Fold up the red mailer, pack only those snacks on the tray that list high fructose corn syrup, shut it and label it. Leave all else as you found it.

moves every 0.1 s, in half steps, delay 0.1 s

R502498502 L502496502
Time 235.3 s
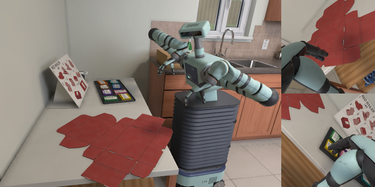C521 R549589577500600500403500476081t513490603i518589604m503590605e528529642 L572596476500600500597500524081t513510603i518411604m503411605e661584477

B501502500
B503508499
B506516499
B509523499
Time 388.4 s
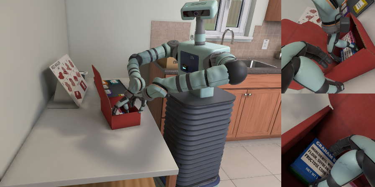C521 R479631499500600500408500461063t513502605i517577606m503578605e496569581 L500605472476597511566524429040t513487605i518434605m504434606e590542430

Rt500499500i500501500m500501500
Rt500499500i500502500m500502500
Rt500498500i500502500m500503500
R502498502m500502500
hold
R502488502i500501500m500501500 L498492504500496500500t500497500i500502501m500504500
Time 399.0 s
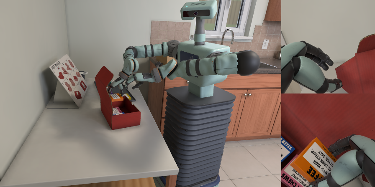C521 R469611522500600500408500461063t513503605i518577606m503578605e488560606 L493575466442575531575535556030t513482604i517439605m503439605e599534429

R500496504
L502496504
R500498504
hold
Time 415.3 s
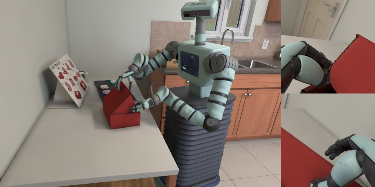C521 R482597516493594465410479462052t513506605i518570605m503572605e504598606 L495612487407535505505500600000t513467604i517456605m504456605e594619469

R494508498491500519500 Lt501482493m500508496
R496506498495500512500i500499500
hold
R500502500
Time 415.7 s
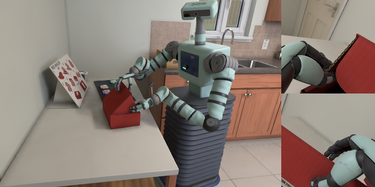C521 R481598516486591462412470462048t513508605i518568605m503571605e505599608 L495612487407535504505500600000t513467604i517456605m504456605e594619469

hold
R502502500498502500500 Lt501487495i500507497m500505497
R508504502498510502500 Lt500496499i500502499m500502499
R512504503498516504500 Lt500501500i500499500m500499500
Rt500507500i500496500m500496500 L500498506t500502500m500499500
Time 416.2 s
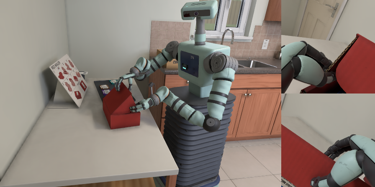C521 R482599516483591462411469467047t513509605i518568605m503571605e507602606 L495612487407535505505500600000t513468604i517454605m504455605e594619469

R504500500 Lt500502500i500499500m500498500e501506512
Rt499500500i500501500m500499500 L498498504t500502500i500498500m500498500
Rt500499500i500503500 L506498506t500506500i500493500m500492500
L529502512t500509500i500489499m500490500e531516522
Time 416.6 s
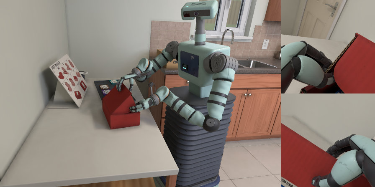C521 R482599516481591462410469469045t512511605i518567605m503569606e507602606 L494612488407536505506500600006t513471604i517451606m504452606e595620471

Ri500501500 L551506509t500501500i500496499m500498500e558526535
L557500477t500504500i500495500m500496500e575520522
R502504502498502502500i500499500 L553492443t500506500i500495501m500494500e579510507
R508514502495502512500t500507499i500496499m500497499 L544484429e570502500
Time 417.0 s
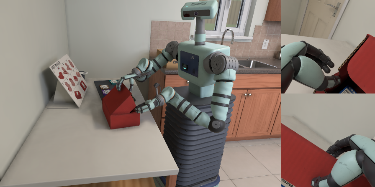C521 R482599516481590462410468469047t513509605i518569605m503569606e508602606 L505612486407536506506500600019t513476604i517443605m504445606e610624476

R514524505489500523500t500508499 L536476432i500497500e552500501
R516530507488498527500i500496500m500497500 L528464438e534498496
R517532509487498525500t500504500i500497500m500497500 L521458447
R516532507487498523500t500500501i500499500m500499500 L512472469
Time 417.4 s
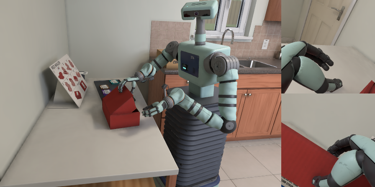C521 R485603517467583455417452472043t513512604i518567605m503569605e510606614 L512607471407536506506499600030t513482604i517439605m504440606e619623474

R516534507487496521500t500499500i500501500m500501500
R514534507487496521500t500499500 L500496502
R514530505491498517500
R514518505500500504500t500499500i500501500m500501500
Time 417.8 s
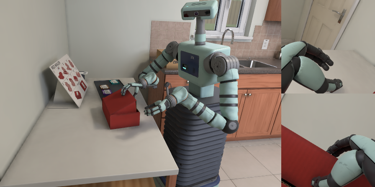C521 R488610518456573448426437475047t513509604i518568605m504571605e514609620 L513604468407536506506500600030t513482604i517439605m504440606e619623474

R514504503510504491500t500499500i500501500m500501500e505506490
R516498503513506487500i500501500e507508478
R518498503511506487500t499500500e513512477
R518512505509504487500i500499500m500497500
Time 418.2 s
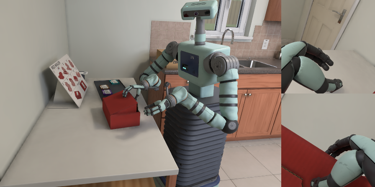C521 R491611519458578454422443473052t513508604i518571605m504574605e516611616 L513605468407536505506500600030t513482604i517439605m504440606e619623474

R518526505507502490500t500503500m500499500
R512532505t501508500i500495500m500497500
R508530504i500495500
R504526504
